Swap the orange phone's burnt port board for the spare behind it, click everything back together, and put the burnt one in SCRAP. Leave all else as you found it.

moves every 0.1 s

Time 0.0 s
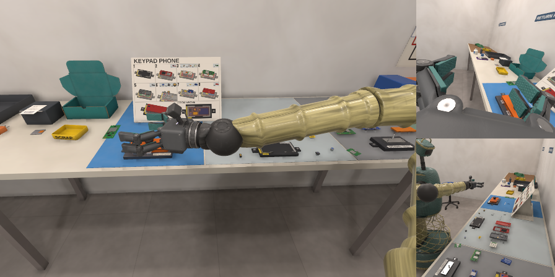C534 R453567363403507524525509596112e628543351

hold
B505500500
B518500500
R499501502 B533500500
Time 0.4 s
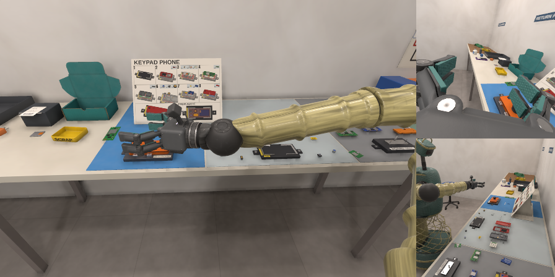C534 R453567363403507525525509596112e627543352

B543500500
B544500499
B536500499
B521500500
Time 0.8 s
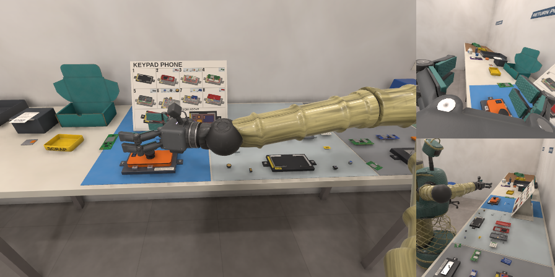C534 R453567363403507524525509596112e628543349

hold
hold
hold
hold
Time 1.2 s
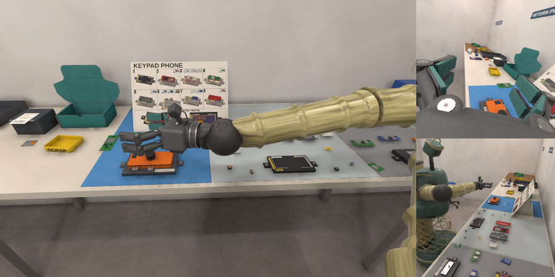C534 R453567363403507524525509596112e628543350

hold
hold
hold
R499500501500500499460
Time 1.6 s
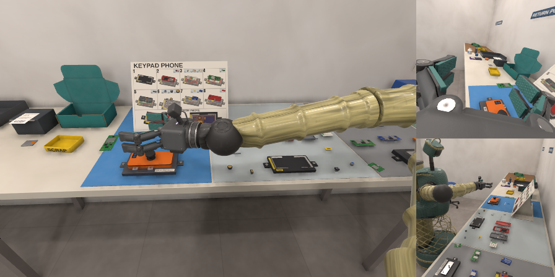C534 R453567363403507524525509596112e628543351

R499501503499501495500e495479495
R497502506497503491500
R497503508496504488500
R497504509496503487500
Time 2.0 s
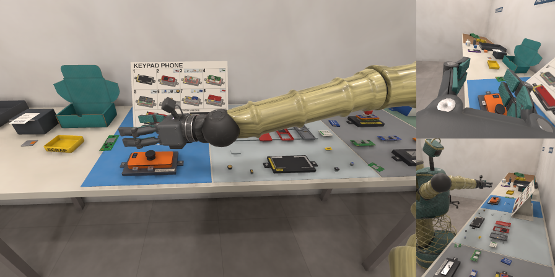C534 R452568366406521527530509595072e624529347

R497503510496503487500
R497504511496504486500
R497504511496505485500
R497504511496505484500
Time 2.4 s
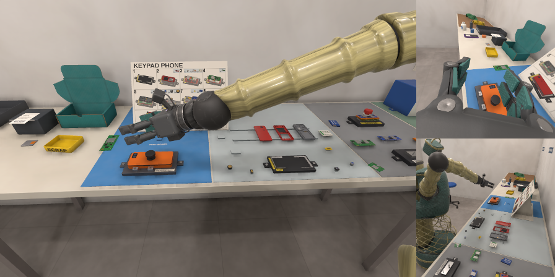C534 R451570371414541530537509593072e611501337

R497505512496505484500
R497506512496505484500
R497507512496505485500
R497507513496504486500
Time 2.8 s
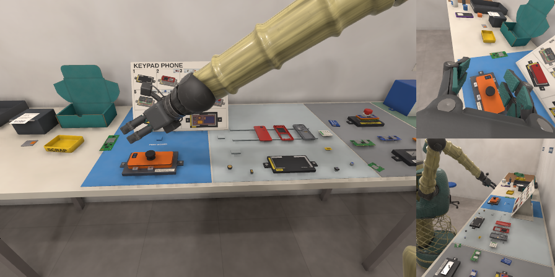C534 R451573377427560532544505590072e587474319

R496508513496504486500
R496509513496504486500
R496512515496504486500e427479469
R496517517497504487500e432489480
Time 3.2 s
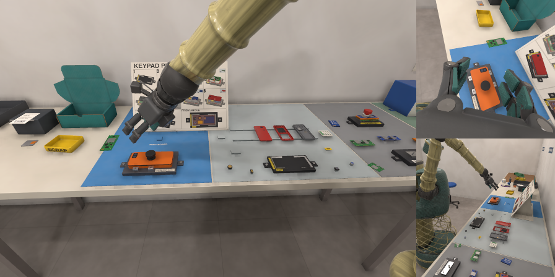C534 R449577384442575532550502587072e556460303

R497518516498503491500
R497515511
R499509505
R501503502500500500500
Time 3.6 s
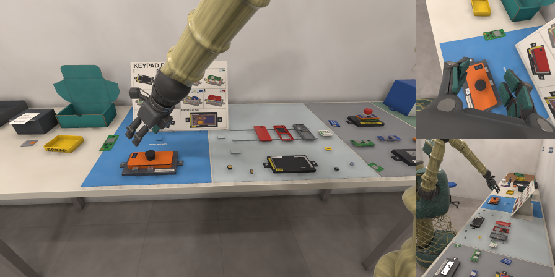C534 R448583387447579532551500586072e543460303

hold
hold
R499514501500500500478
R499528503
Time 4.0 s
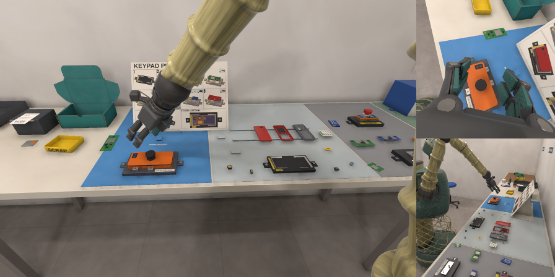C534 R448587388447579531551500586058e543461306

R499534503
R500532501
R501525499
R501518500
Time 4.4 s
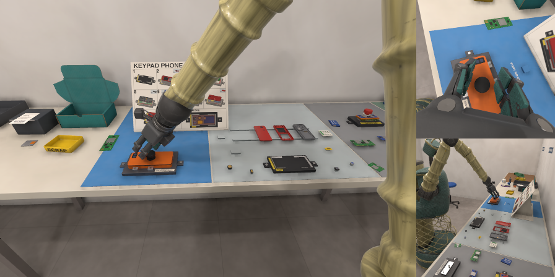C534 R448599388447579531551500586050e544467317

R500510500
hold
hold
hold
hold
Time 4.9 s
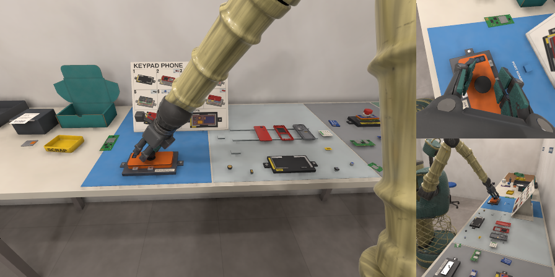C534 R448601388447579531551500586050e545469320

R500500500500500500478
hold
hold
hold
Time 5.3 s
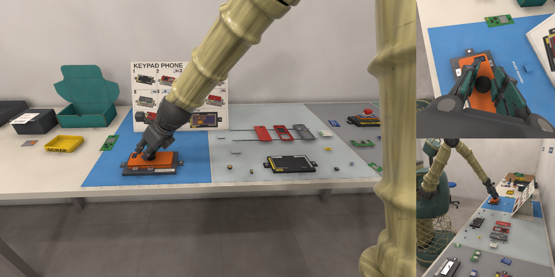C534 R448601388447579531551500586032e545469320

hold
R500500500500500500494
hold
hold
R500491500
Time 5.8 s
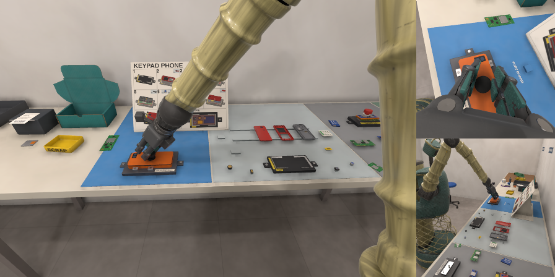C534 R448601388447579531551500586032e545469320

R500482501
R500477507
R499484516
R498496532
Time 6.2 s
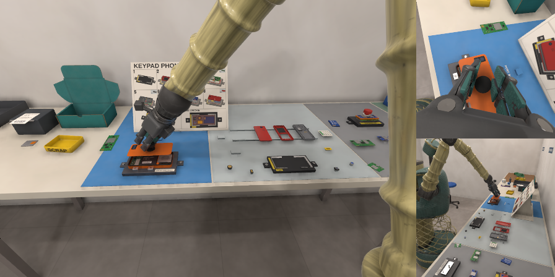C534 R448594394447579531551500586032e543466315

R498504543
R498511546
R498518542
R499523527
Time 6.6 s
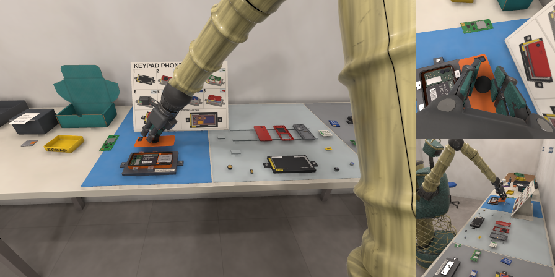C534 R447600412447579531551501586032e539473326

R500524513501501500500
R500520504
R500515500
R500509499
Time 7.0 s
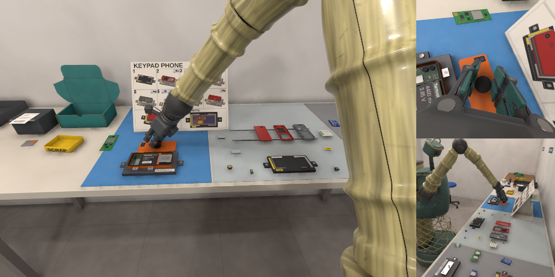C534 R447608414447579532552500586032e540479334

hold
hold
R499501500500500500514
hold
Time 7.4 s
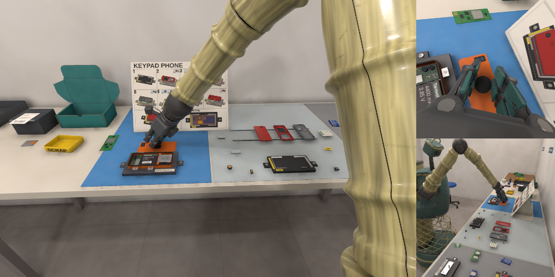C534 R447608414447579532552500586032e540479334

hold
R500500499
R500498499
R500489500
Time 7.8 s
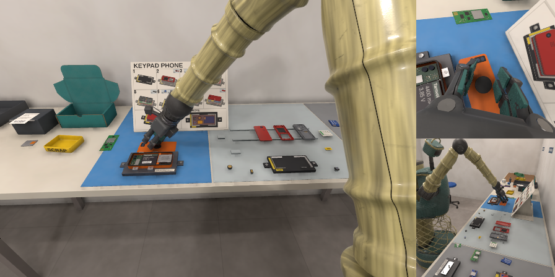C534 R447607414447579532552500586046e540479334

R500480500e500490487
R500475498500499500500e501488485
R502477495500497500500e504488485
R506483487500491499500e516492491
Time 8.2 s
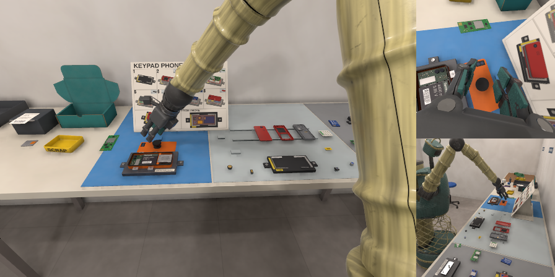C534 R448598412446579530548500588046e541475328

R510490478499486499500e528496497
R514495473499483499500e534499501
R515498471500482498500e535502502
R514500470500481498500e534503502
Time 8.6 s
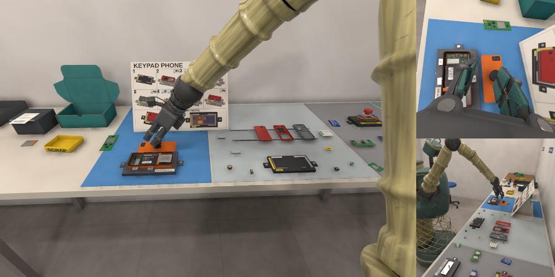C534 R454596400442580516525499597046e554474328

R514501470499481499500e530504503
R513502473499482499500e525504503
R511503477499485499500e520504503
R508504483499489499500e514504503
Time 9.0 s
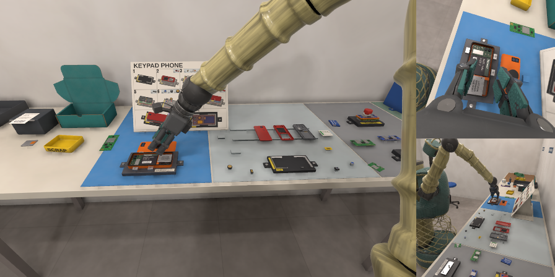C534 R459596390441581501502499600046e565475329

R505504489499493499500e508504503
R503505494e504503503
R501505497500498500500e501502503
Re500501502
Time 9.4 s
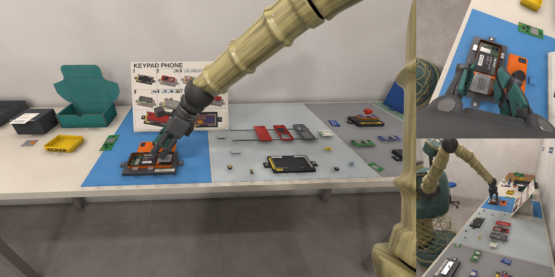C534 R460598387442581498496500600046e567477330

hold
hold
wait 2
R499504500500500500496
R499508499
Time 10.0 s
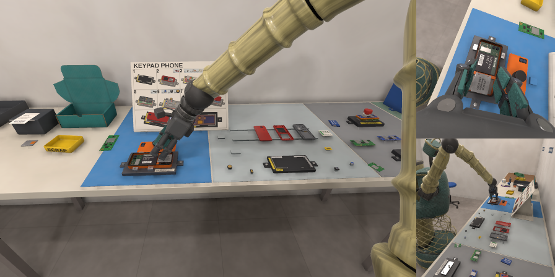C534 R460600387442581498496500600042e567477330

R499510500
R500508500
R500506500
R500505499
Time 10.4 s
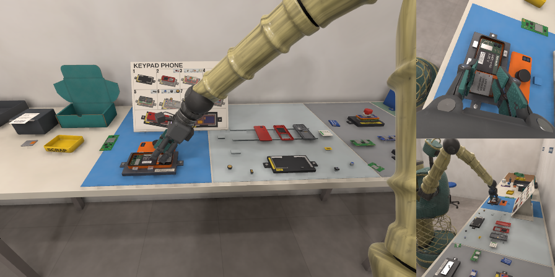C534 R460603387442581498496500600042e567479333

hold
hold
hold
R500502500500500500490
R500502500500500500490
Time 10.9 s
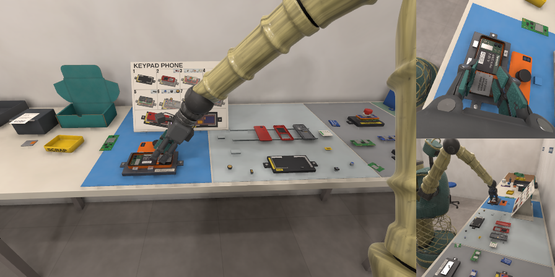C534 R460603387442581498496500600041e567479333

R499501500500500500494
hold
R499501500500500500492
hold
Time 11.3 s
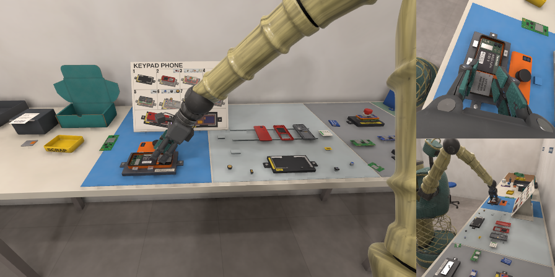C534 R460603387442581498496500600039e567479333

hold
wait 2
R500493500
R501485499
R507479497
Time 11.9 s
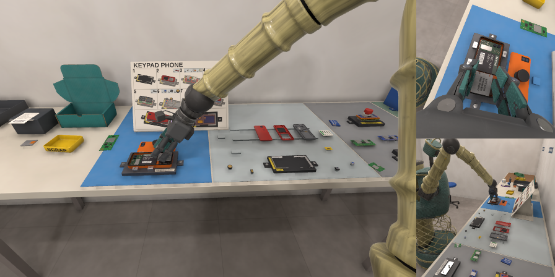C534 R460600387442581498496500600039e567477331

R516484493
R531494490e528495486
R543502486e537498486
R547509483e539501487
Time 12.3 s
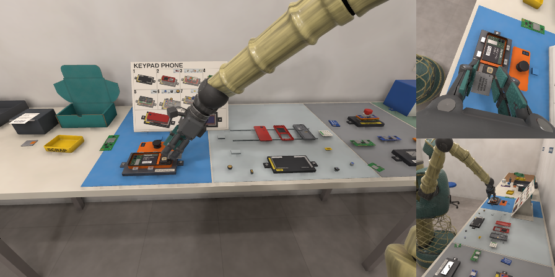C534 R472597383441581498496499600039e578475324

R543515484e535504490
R530520489e522507499
R517524494e510509508
R506523498e502510512
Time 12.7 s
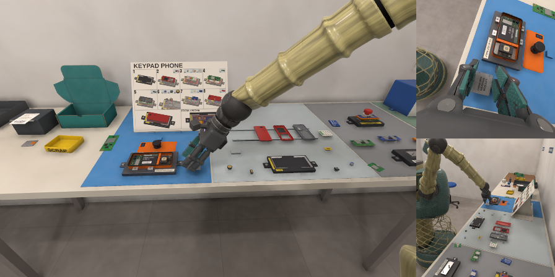C534 R485604378441581498496500600039e589478324

R502518499e499508511
R500509499500500499500e499504506
Re499501502
hold
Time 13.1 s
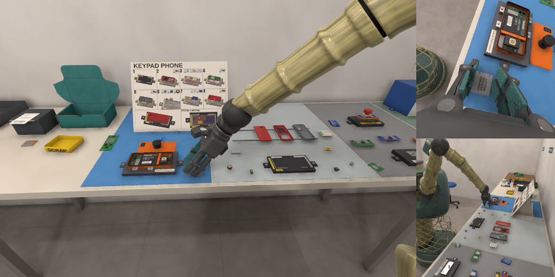C534 R487610378442582498496500600039e589480326

hold
R500501500500500500510
R500501500500500500507
hold
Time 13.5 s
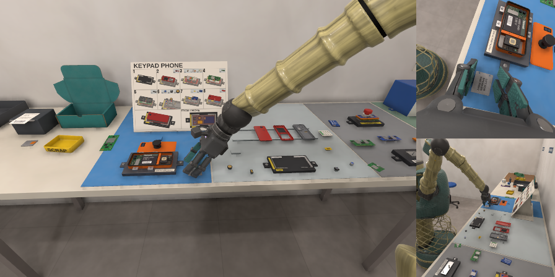C534 R487610378442582498496500600047e590480326

hold
R498494500
R497483501
R489474503
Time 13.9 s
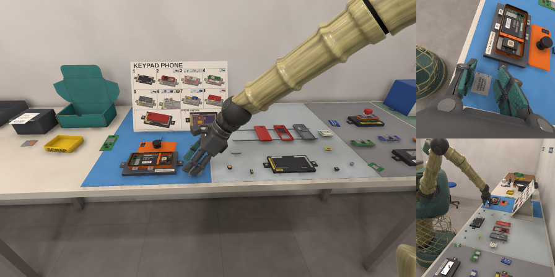C534 R486607378442582498496500600046e589478324

R476472507
R463479513
R455488516
R455495515
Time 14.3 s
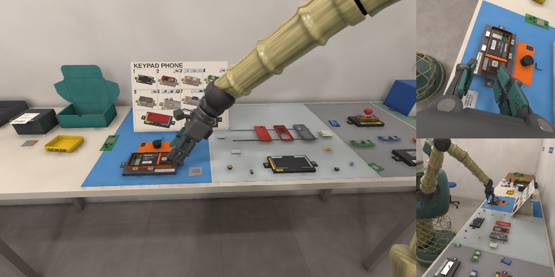C534 R472598383443582498496500600046e577474324

R462499512
R474502508
R485505505
R493505503
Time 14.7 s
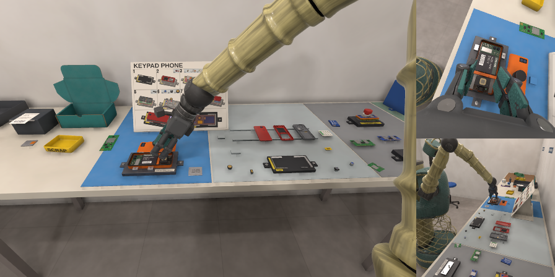C534 R460598387443582497496500600046e566476329

R497503501
hold
hold
hold
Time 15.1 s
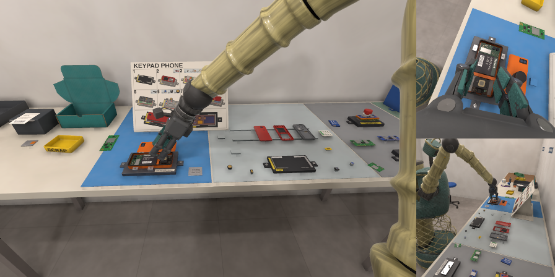C534 R459599387442582498496500600046e566476330

R500504500500500500492
R501507500
R501508500
R500507500
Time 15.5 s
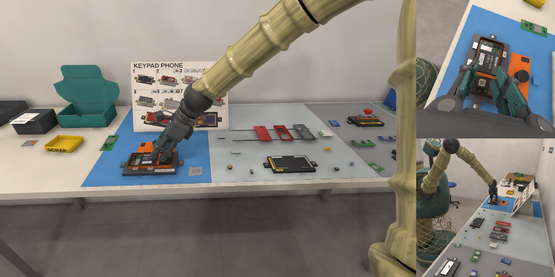C534 R460602387442582498496500600038e566478331

R499506499
R500504500
R500503500
R500503500
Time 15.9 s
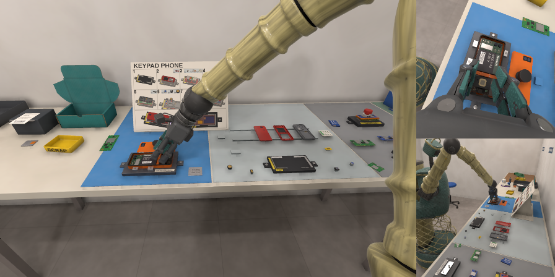C534 R460604387442582498496500600038e565479333

hold
hold
hold
R500500500500500500493
hold
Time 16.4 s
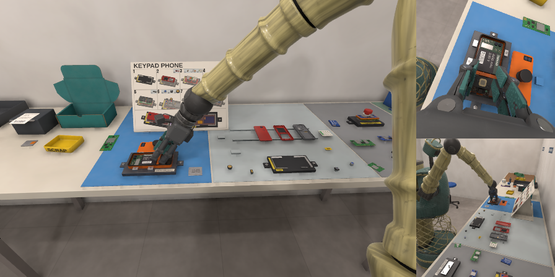C534 R460604387442582498496500600038e565479333

hold
hold
hold
hold
R499494499e504500498
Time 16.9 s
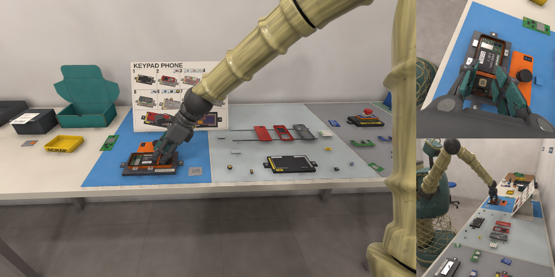C534 R460604387442582498496500600037e566479333

R501489500e506497495
R508487503e508495493
R516488506e513496493
R529493512e522500494
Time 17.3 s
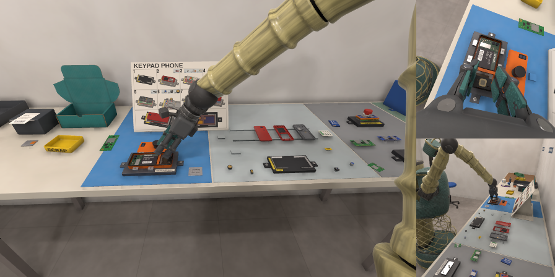C534 R464599389442581498496500600037e570478331

R540498516
R545504517
R542510516
R529517511
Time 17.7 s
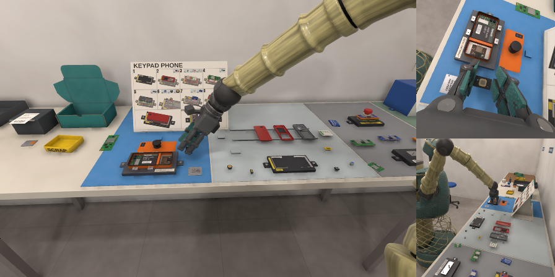C534 R482601396442581498496500600037e582480330

R515522506
R505521502
R501516500
R499508499
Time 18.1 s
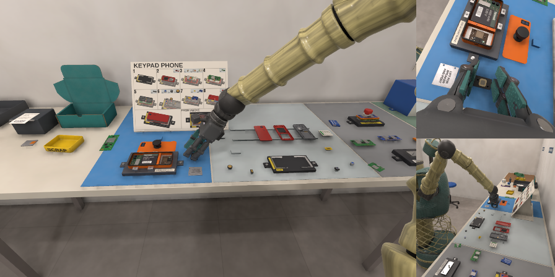C534 R485609397442581498496500600037e584484334

R499502499
hold
hold
R500501500500500500510
R499501500500500500507
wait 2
